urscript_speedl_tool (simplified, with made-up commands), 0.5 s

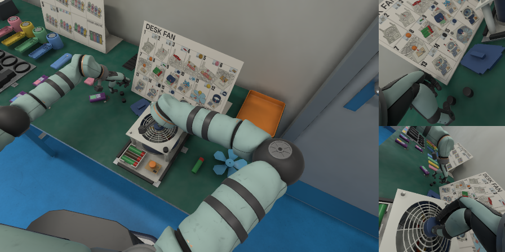R -81 619 420, 0 100 0, -36 0 93, 13, tips 12 26 105, 18 51 106, 3 52 105. L -268 710 644, 0 100 0, -78 0 -63, 18, tips 14 -18 90, 14 -61 91, 5 -37 62. Base. Camera 738, 4 84 55, 100 -4 0

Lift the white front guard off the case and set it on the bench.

right: speedl(in_tool([0.001, -0.001, -0.001, 0.00, 0.00, 0.00]), a=5)
right: rq_move(219)
right: set_thumb([0.000, 0.002, -0.001])
right: set_index([0.000, 0.000, 0.000])
right: set_middle([0.000, 0.000, 0.000])
left: speedl(in_tool([0.000, 0.001, -0.022, 0.00, 0.00, 0.00]), a=5)
left: rq_move(196)
left: set_thumb([0.000, 0.000, 0.000])
left: set_index([0.000, 0.000, 0.000])
left: set_middle([0.000, 0.000, 0.000])
set_base([0.000, 0.000, 0.000])
